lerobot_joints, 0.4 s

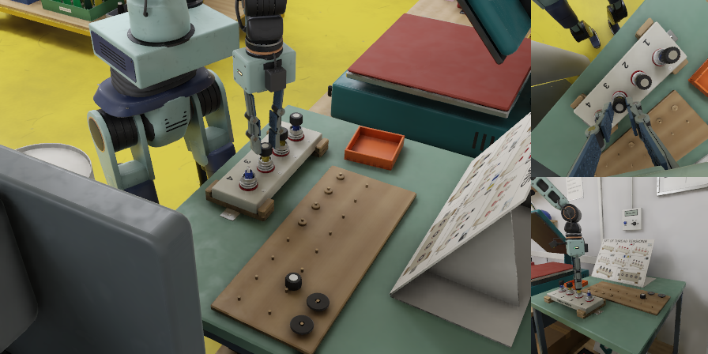R joints -37 29 -48 121 32 43 159, 430 -26 104, 0 0 -100, 18 98 0, 26. Torso joints 443. Base. Camera 1208 -640 771, -62 49 -61, 63 78 -1
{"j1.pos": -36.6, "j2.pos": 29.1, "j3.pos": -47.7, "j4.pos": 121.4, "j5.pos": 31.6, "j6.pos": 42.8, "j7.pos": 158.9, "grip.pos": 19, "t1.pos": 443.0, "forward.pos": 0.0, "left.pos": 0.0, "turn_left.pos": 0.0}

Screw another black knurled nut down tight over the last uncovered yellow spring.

{"j1.pos": -36.9, "j2.pos": 29.2, "j3.pos": -48.1, "j4.pos": 121.5, "j5.pos": 32.1, "j6.pos": 42.8, "j7.pos": 160.7, "grip.pos": 26, "t1.pos": 443.0, "forward.pos": 0.0, "left.pos": 0.0, "turn_left.pos": 0.0}
